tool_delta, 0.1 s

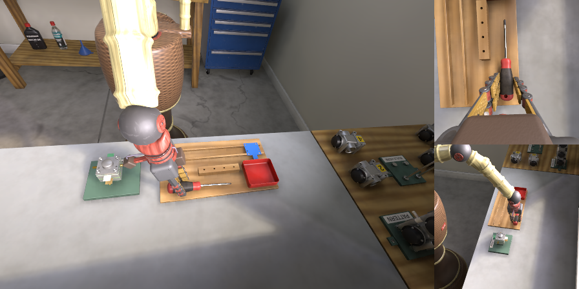R -36 562 286, 26 97 4, 18 0 -98, 33. Camera 601, 10 77 63, 99 -13 0

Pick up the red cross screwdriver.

R500500500500500500487
